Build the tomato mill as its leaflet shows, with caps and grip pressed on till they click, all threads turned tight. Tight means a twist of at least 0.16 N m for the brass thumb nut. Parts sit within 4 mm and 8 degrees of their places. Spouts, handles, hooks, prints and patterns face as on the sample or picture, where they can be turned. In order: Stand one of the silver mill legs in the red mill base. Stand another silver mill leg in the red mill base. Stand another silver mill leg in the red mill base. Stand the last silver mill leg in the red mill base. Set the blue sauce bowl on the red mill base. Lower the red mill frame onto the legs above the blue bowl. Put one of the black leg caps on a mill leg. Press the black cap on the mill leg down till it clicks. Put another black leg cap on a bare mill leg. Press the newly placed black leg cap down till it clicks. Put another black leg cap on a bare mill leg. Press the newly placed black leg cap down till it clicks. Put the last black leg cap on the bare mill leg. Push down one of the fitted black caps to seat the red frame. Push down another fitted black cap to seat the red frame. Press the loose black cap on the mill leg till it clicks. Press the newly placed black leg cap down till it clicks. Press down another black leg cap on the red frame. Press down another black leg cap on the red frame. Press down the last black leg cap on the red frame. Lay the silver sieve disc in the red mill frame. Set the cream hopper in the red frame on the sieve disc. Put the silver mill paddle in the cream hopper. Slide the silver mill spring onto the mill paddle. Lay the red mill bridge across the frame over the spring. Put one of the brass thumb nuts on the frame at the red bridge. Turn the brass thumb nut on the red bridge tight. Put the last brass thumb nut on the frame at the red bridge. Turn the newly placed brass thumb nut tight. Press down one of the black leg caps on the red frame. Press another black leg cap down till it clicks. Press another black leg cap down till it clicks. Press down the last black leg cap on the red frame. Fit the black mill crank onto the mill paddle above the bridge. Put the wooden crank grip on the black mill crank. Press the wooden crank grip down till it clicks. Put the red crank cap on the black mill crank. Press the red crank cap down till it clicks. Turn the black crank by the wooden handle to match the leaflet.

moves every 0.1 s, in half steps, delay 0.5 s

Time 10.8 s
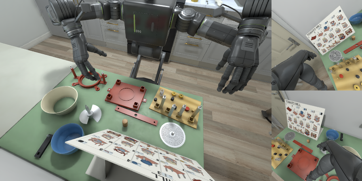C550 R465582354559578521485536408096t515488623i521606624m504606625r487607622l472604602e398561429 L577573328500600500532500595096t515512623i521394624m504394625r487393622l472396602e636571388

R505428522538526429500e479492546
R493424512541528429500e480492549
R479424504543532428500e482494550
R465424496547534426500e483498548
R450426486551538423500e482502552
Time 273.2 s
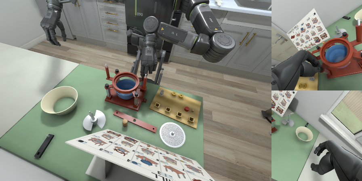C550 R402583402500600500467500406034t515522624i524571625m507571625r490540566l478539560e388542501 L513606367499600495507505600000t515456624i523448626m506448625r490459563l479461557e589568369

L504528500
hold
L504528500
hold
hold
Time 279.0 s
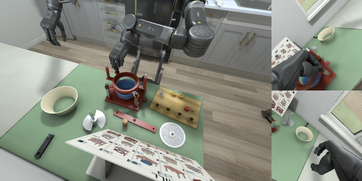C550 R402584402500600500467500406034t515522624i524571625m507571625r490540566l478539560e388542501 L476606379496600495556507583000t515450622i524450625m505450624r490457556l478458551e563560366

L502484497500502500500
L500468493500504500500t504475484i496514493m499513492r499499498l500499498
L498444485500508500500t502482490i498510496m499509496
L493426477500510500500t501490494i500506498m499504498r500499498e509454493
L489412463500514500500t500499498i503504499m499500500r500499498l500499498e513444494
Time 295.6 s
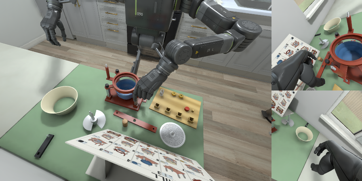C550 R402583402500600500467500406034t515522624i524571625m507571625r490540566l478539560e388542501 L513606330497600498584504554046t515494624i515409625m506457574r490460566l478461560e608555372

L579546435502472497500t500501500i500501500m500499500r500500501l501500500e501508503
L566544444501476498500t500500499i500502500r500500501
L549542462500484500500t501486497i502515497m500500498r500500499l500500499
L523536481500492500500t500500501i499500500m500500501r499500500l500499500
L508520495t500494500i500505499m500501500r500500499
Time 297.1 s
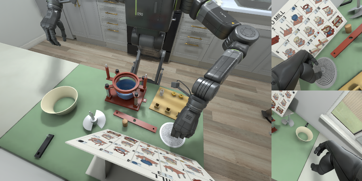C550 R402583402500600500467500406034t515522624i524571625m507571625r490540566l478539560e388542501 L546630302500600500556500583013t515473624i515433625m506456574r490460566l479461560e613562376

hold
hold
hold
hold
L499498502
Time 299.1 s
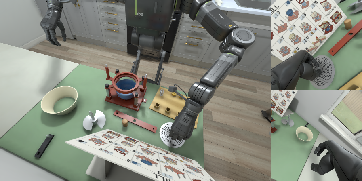C550 R402583402500600500467500406034t515522624i524571625m507571625r490540566l478539560e388542501 L546636302500600500555500583002t515465625i516441626m506456574r490460566l479461560e612565376

Lm500500497r500500497
Lt502488497i502510497m500500497l500500498
Lt501493498i500506498m500500497r500500497l500500498
Lm500500497l500500498
L502490501m500500497r500499497l500499498
L502476501m500500497l500499498
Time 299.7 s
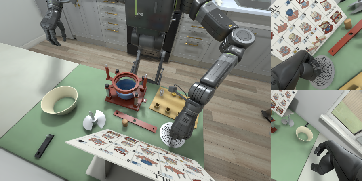C550 R402583402500600500467500406034t515522624i524571625m507571625r490540566l478539560e388542501 L546636302500600500555500583000t515464624i516443625m506456571r490460563l479461557e612565376

L497454505
L492434514
L484416527500498500500t501492498i501508498m500499500r499498499e521462503
L474404543500494500500t501490497i501510497m500499499l500499499e523460504
L468400553500494500500t501488496i502511496e520458502
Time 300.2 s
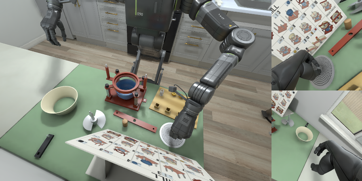C550 R402583402500600500467500406034t515522624i524571625m507571625r490540566l478539560e388542501 L546636302500600500555500583000t515464624i516442626m506456566r490460559l479460553e612565376

L466400557502494501500t501487496i502513495r500499499
L466400557502494501500t502486495i503514494m500500499
L464400556500494500500t502484494i503516494
L464402556501494498500
L465400554503494499500i502515494r500500499
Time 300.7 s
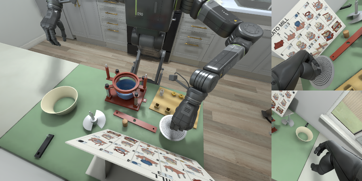C550 R402583402500600500467500406034t515522624i524571625m507571625r490540566l478539560e388542501 L543620307500600499554500584000t515464624i516442626m507455564r490458557l478459552e616558377

L463402557502494501500i502516494e484458488
L458408559500494500500
L445420565500494500500
L432434566500492500500
L421456569500492500500
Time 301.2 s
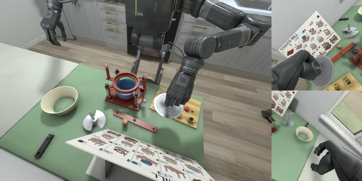C550 R402583402500600500467500406034t515522624i524571625m507571625r490540566l478539560e388542501 L535597320500600499550501587000t515463624i517443626m507455563r490457557l478458551e618550377

L412476569500494500500e417480467
L407490570502494501500e409478469
L405496569503494499500
L407506565500494500500
L411524563500492500500
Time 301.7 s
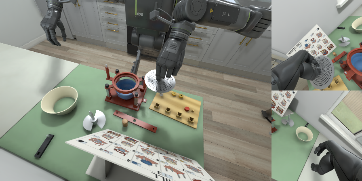C550 R402583402500600500467500406034t515522624i524571625m507571625r490540566l478539560e388542501 L523577334500600499544501590000t515463624i516442626m507455563r490457556l478458551e611542373

L430552551500492500500
L453580535502492501500
L478598517502494501500e469548498
L494602506499494502500e486552501
L502588501499496502500e495544501
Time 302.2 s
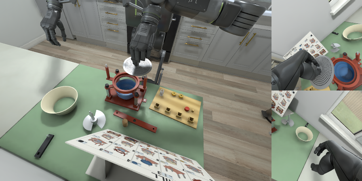C550 R402583402500600500467500406034t515522624i524571625m507571625r490540566l478539560e388542501 L500574351500600500540500592000t515463624i516442626m507455563r490457556l478458551e589537365

L503564502
L503538502
hold
hold
hold
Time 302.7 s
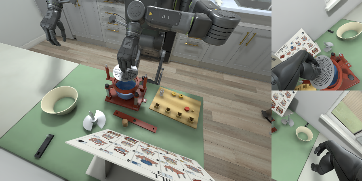C550 R402583402500600500467500406034t515522624i524571625m507571625r490540566l478539560e388542501 L489593358500600500534500594000t515463624i516442626m507455563r490457556l478458551e576546364

hold
hold
hold
hold
Lt502486495
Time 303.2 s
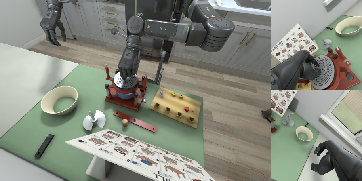C550 R402583402500600500467500406034t515522624i524571625m507571625r490540566l478539560e388542501 L489603358500600500533500594000t515463624i516442626m507455563r490457556l478458551e576552364

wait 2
L503502502496500500500
L502510504493500500500
L504516505492500502500
L502516504495500501500
L503516502
L502514501497500501500
L502514501
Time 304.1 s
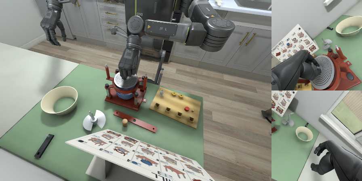C550 R402583402500600500467500406034t515522624i524571625m507571625r490540566l478539560e388542501 L490603358500600499533501594000t516463624i516443626m507455563r490457556l478458551e576552364

L502512501
hold
hold
hold
Lt501489497i502512496
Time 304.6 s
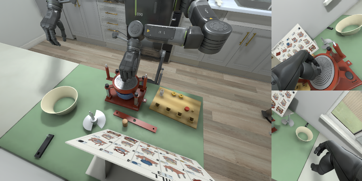C550 R402583402500600500467500406034t515522624i524571625m507571625r490540566l478539560e388542501 L490608359499600495533505594000t516463624i516443626m507455563r490457556l478458551e575554364

Lt500496499i500504499
Lt500501500i500499500
Lt500501500i500499500
Lt500502500i500498500
Lt500502500i500498500
Lt500506499i499494499m500500502r500501501l500501501
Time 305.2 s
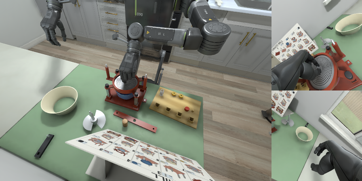C550 R402583402500600500467500406034t515522624i524571625m507571625r490540566l478539560e388542501 L489609359499600495533505594000t516463624i516442626m507455563r490457556l478458551e575555365

Lt500507500i499493500m500500504r500503503l500500503
Li499494500m500501504r500502506l500501504
Lm500501507r500501504l501503504
Lt500502500r500500503l501502505
Lm500499504r500500502
Lm500500502r500500502
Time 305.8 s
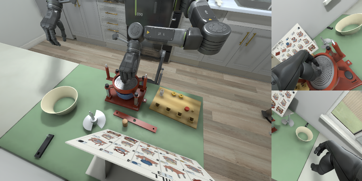C550 R402583402500600500467500406034t515522624i524571625m507571625r490540566l478539560e388542501 L489609359499600495533505594005t515467624i516439626m507455563r490457556l478458551e575555365

L502486501m499500502r500500502l500500502
L502470501r500500502
L503458499m500500502r500500502
L503460499r500500502e499474497
L502474501m500500501
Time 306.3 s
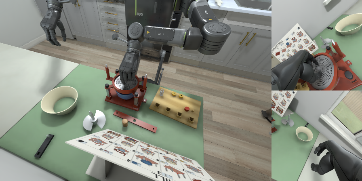C550 R402583402500600500467500406034t515522624i524571625m507571625r490540566l478539560e388542501 L490609359499600495533505594014t515473624i515433626m507456571r490460562l479461558e575555365

L503488502
hold
hold
hold
R502504492496496502500t500501500 L513490498
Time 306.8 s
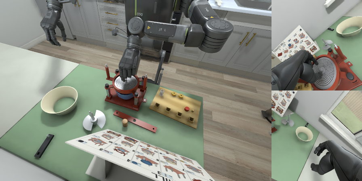C550 R402583402500600500467500406034t515522624i524571625m507571625r490540566l478539560e388542501 L490603359499600495533505594014t515474624i515433626m506456574r490460565l478461560e576552364

R503514483491492504500t500507499i500497500m499497499l501501499 L526478495
R505530468484486504500t500503500i500498500m500498500l501500500 L548458489
R505542456478482505500t500505499m500498499 L567444486503500499500
R504550446473478507500t501512498i499494499m500494499r500501498l500500498 L582432484e584460511
R505554442468476506500t500501500i500499500m500499500r500501500l500501500 L587430483e587458518
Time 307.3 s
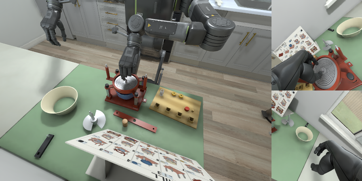C550 R402583402500600500467500405034t515522624i524571625m507571625r490540566l478539560e388542501 L490602359499600495533505594014t515474624i515433626m506456574r490460566l478461560e576551364

R504558439466476505500t500507498i500495499m500496499r500500499l500501499 L595432482e597462525
R504558439467476504500t499493501i501502500m500502501r500500501l500500501 L597440482503500499500e601472533
R503554441468476502500 L598454480e597482540
R502550445471478501500i500502501r500500501 L596466481e594492545
R502544454474480501500l500500501 L585480483e583494545
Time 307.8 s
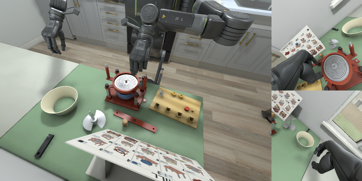C550 R402592391497599484481483403019t516532623i523566625m506566624r490540565l479539558e388543499 L504590356499600496533504594014t515474624i515433626m506456574r490460566l478461560e588546365

R503536464479484499500 L568488487e565500539
R502526473484488500500 L553496490e546500532
R502522473486490501500 L547500491503500499500
R501522475487490499500 L547498491
R502526473487490499500 L553498490
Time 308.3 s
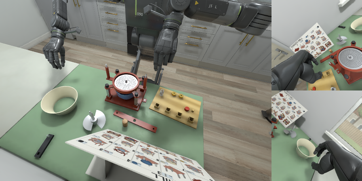C550 R402606376500591459500459409025t515527624i524568625m506567625r490540566l479539559e387544491 L526579351499600497533503594014t515474624i515433626m506456574r490460566l478461560e612540373

R500528472487490499500 L557498490
R500530472485490498500 L560498489
R499530471485490498500 L561498488
R500532477489492498500 L578500484
R501530479493496500500e523558486 L598504480503500499500
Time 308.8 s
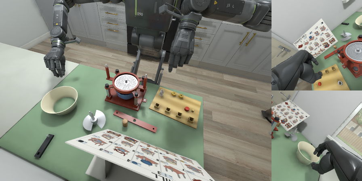C550 R403613369506585448509448415026t515526624i524567626m506567625r490540566l478539560e387554486 L539578348500600498533502594014t515474624i515433626m506456574r490460566l478461560e625540382

R503518488496498500500 L612508476
R503508495 L616510479
L610514480
L600518481
L576516483503500499500
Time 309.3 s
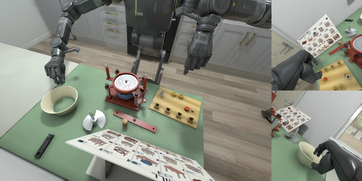C550 R403620362512580441514440422026t515526624i524567626m506567625r490540566l478539560e391573483 L555578345500600498533502594014t515474624i515433626m506456574r490460566l478461560e636541393

L551512489
L526506495
hold
hold
hold
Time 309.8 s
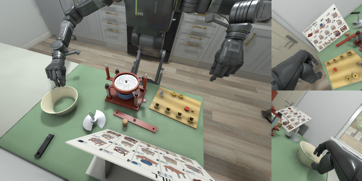C550 R404622361512579439515438423026t515526624i524567626m506567625r490540566l478539560e394578482 L581581340500600499533501594014t515474624i515433626m506456574r490460566l478461560e649543412

hold
hold
L497500498
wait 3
R500508496
R501520491
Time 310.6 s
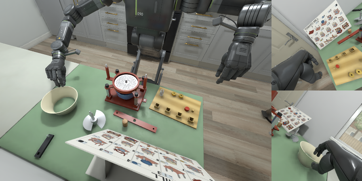C550 R403622361512579439515438423026t515526624i524567626m506567625r490540566l478539560e394578482 L586583339500600500533500594014t515474624i515433626m506456574r490460566l478461560e650543416

R501530487
R501532487
R503530488
R503526488
hold
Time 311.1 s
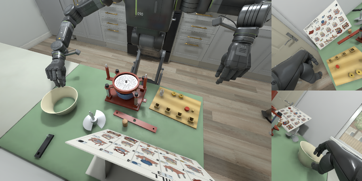C550 R404623360512579439515438423026t515526624i524567626m506567625r490540566l478539560e394578482 L585583339500600500533500594014t515474624i515433626m506456574r490460566l478461560e650543416

R501506498
hold
hold
R500498500
Rt500504500i500494500m500495500
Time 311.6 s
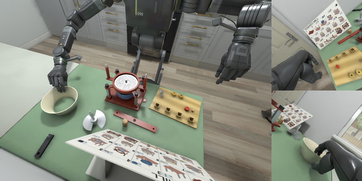C550 R404630357512579440514438423026t515526624i524567626m506567625r490540566l478539560e397584478 L585583339500600500533500594014t515474624i515433626m506456574r490460566l478461560e650543416

hold
Rt500504500i500494500
Rt500504500i500494500m500495500
Ri500494500m500495500
Rt500503500i500494499m500495500
Rt500503500i500494499m500495500
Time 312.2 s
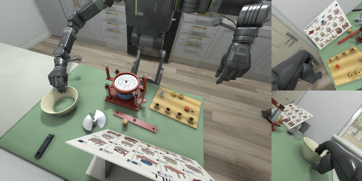C550 R404631357512579439515438423022t515528624i524565626m506565625r490540566l478539560e397585478 L585583339500600500533500594014t515474624i515433626m506456574r490460566l478461560e650543416

Rt500504500i500496500m500495500
Rt500504500i500501500m500495500
Rt500504500i500501500m500495500
Rt500504500m500499500
Rt500502500i500498500m500498499
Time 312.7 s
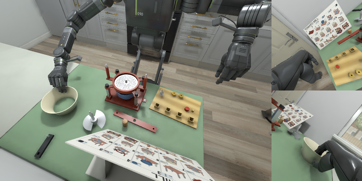C550 R404631357512579439515438423009t515533624i524556625m506558625r490540566l478539560e397585478 L585583339500600500533500594014t515474624i515433626m506456574r490460566l478461560e650543416

Rt501510496i499494498m499494496r500500498l501500498
Rt502517493i498490496m499490494r500500497
Rt502519492i497490496m499489494l501500497
Rr500500497l501500497
Rr500500497
Rt502519493l500500498
Rr500500497l500500498
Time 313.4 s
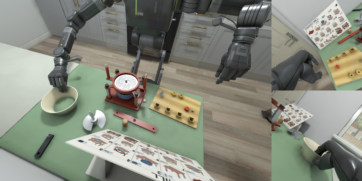C550 R404631357512579439515438423000t515538624i524553625m506553625r490540565l479539559e397585478 L585583339500600500533500594014t515474624i515433626m506456574r490460566l478461560e650543416

hold
Rr500501497l500501498
R497498501
hold
R497498501499500502500r499501498l500501498
hold
